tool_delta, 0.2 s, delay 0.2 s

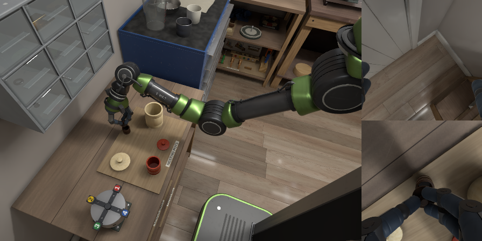R -203 730 517, 2 100 1, 76 -2 66, 2, tips 0 -10 145, 12 9 146, -12 10 146. L -294 717 -284, -36 92 -16, -49 -4 87, 126, tips 0 75 145, 12 -74 147, -12 -74 147. Camera 1572, 5 81 59, 100 -6 0

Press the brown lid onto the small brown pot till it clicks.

R499502529500500500498t500504499i500498499m500496498 L500500500500500500500
